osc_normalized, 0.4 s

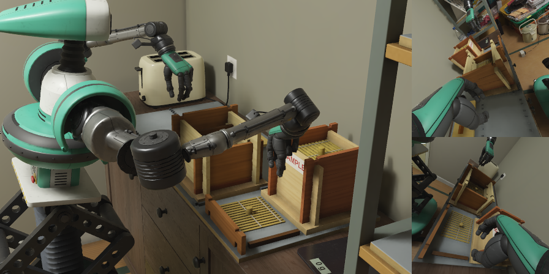R 443 -406 220, 0 0 -100, 31 95 0, 31, tips 15 24 124, 24 70 125, 6 69 125, -10 40 66, -21 39 59. L 414 152 227, -1 0 -100, -37 93 0, 27, tips 15 -26 125, 24 -67 126, 6 -68 126, -10 -40 66, -21 -39 59. Base. Camera -234 -1419 842, 39 82 -41, 90 -43 0

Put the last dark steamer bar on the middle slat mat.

[-0.029, -0.072, -0.585, 0.004, -0.009, 0.306, 0.35, 0.000, 0.000, 0.000, 0.000, 0.000, 0.000, 0.000, 0.000, 0.000, 0.000, 0.000, 0.000, 0.000, 0.000, 0.000, 0.000, 0.000, 0.000, 0.000, 0.000, 0.000, 0.44, 0.000, 0.000, 0.000, 0.000, 0.000, 0.000, 0.000, 0.000, 0.000, 0.000, 0.000, 0.000, 0.000, 0.000, 0.000, 0.000, 0.000, 0.000]
